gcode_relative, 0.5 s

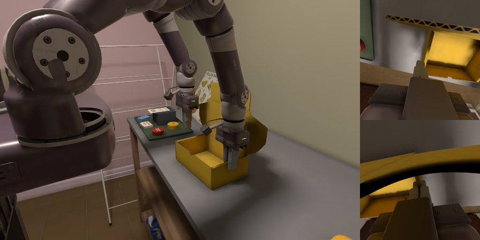R 483 -115 918, 0 0 -100, -1 -100 0, 8. L 477 125 980, 0 0 -100, -2 -100 0, 0. Base. Camera 59 -542 1272, 47 82 -33, 86 -51 -3

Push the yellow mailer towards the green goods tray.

T1 G91 G1 X-0.1 Y-1.6 Z-0.1 A0.2 B0.0 C0.0 S0.1
T2 G91 G1 X-0.1 Y-1.7 Z0.3 A0.2 B0.0 C0.0 S0.0
M100 (base) 10.9 45.9 0.0
